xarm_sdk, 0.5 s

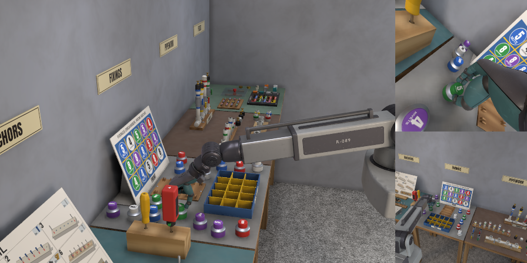R 767 130 855, 0 0 -100, 100 -3 0, 31, tips 15 24 122, 24 69 123, 7 71 123, -9 31 78, -18 32 70. Base. Camera 428 1379 1639, 20 -91 -36, -98 -21 -1
arm.set_servo_cartesian([767.3, 130.4, 855.3, 180.0, 0.2, 88.4])
arm.set_gripper_position(284)
arm.move_thumb(14.6, 24.2, 122.4)
arm.move_index(23.9, 69.4, 123.3)
arm.move_middle(6.8, 71.3, 123.2)
arm.move_ring(-8.5, 31.3, 78.3)
arm.move_little(-18.2, 32.0, 70.1)
base.move(0.0, 0.0, 0.0)

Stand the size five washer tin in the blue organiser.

arm.set_servo_cartesian([766.5, 130.3, 847.8, 179.9, 0.2, 88.5])
arm.set_gripper_position(94)
arm.move_thumb(16.5, 41.8, 116.7)
arm.move_index(22.9, 58.6, 121.3)
arm.move_middle(5.5, 62.5, 120.1)
arm.move_ring(-8.5, 30.3, 74.3)
arm.move_little(-16.1, 31.0, 66.1)
base.move(0.0, -0.1, 0.0)
